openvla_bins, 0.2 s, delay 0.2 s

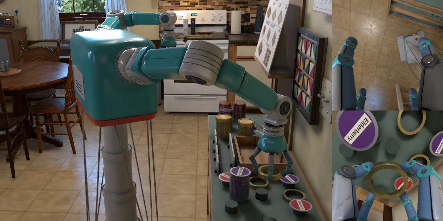R 320 186 1150, 2 94 33, 96 7 -27, 67, tips 0 -41 123, 40 0 123, 0 39 123, -40 0 123. L 15 -253 1913, 2 95 32, 81 17 -55, 126, tips 0 73 123, 73 0 123, 0 -73 123, -73 0 123. Base. Camera 687, -2 -95 -32

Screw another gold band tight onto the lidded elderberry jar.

112 121 135 127 94 117 105 128 128 128 128 128 128 128 128 128 128 128 128 128 128 128 128 128 128 255 128 128 128 128 128 128 128 128 128 128 128 128 128 128 128
